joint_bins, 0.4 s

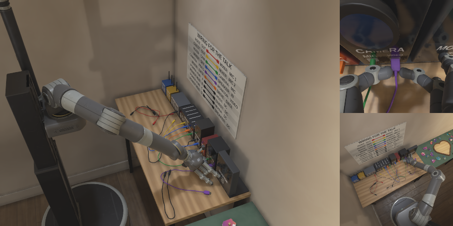R joints 63 82 40 81 2 -8 32, 741 -352 45, 72 -4 -69, -8 -100 -2, 12, tips 0 -19 159, 30 95 176, 0 16 161, -30 95 176. Torso joints 924. Base. Camera 155 -1349 1382, 26 72 -64, 94 -35 -1

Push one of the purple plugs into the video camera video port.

130 127 129 132 128 126 128 25 128 111 138 128 128 128 128 152 143 128 128 128 128 128 128 128
